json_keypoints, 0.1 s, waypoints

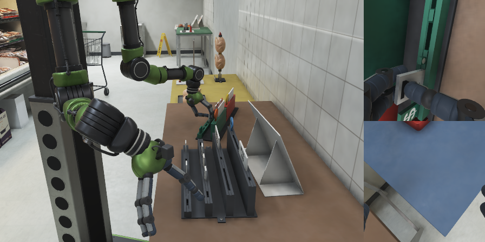R 493 -502 213, 51 -27 -81, -46 -89 0, 126, tips 0 -75 146, 12 74 147, -12 74 147. L 348 477 40, 56 -11 -82, -83 -1 -56, 0, tips 0 -12 133, 12 -28 150, -12 -28 150. Base. Camera 666 -1011 622, -27 89 -37, 96 28 -2
{"right": {"points": [431.2, -469.1, 311.2, 526.6, -436.9, 213.2, 458.9, -566.4, 213.7], "thumb": [0.0, -74.8, 145.6], "index": [11.5, 73.6, 146.7], "middle": [-11.5, 73.6, 146.7]}, "left": {"points": [280.4, 490.6, 138.1, 339.4, 476.8, 34.0, 355.9, 477.0, 45.3], "thumb": [0.0, -12.0, 132.7], "index": [11.5, -27.8, 150.2], "middle": [-11.5, -28.0, 150.1]}, "base": [0.0, 0.0, 0.000]}

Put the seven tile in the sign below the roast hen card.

{"right": {"points": [431.2, -470.8, 311.2, 526.1, -437.3, 213.2, 459.6, -567.4, 213.2]}, "left": {"points": [281.2, 490.9, 139.1, 337.7, 477.1, 33.5, 357.7, 477.5, 46.9], "thumb": [0.0, -12.2, 132.9], "index": [11.5, -34.1, 150.7], "middle": [-11.5, -34.2, 150.5]}, "base": [0.2, 0.3, 0.000]}
